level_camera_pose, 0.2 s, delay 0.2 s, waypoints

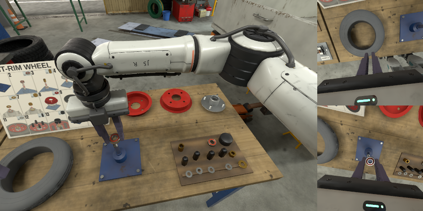R -138 385 231, 1 100 -1, 98 -1 22, 34. L -397 365 118, 0 100 0, 99 0 16, 12. Base. Camera 1363, 0 72 69, 100 0 0
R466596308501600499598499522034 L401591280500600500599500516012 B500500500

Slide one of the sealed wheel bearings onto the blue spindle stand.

R463596308500600500598500522023 L401591279500600500599500517012
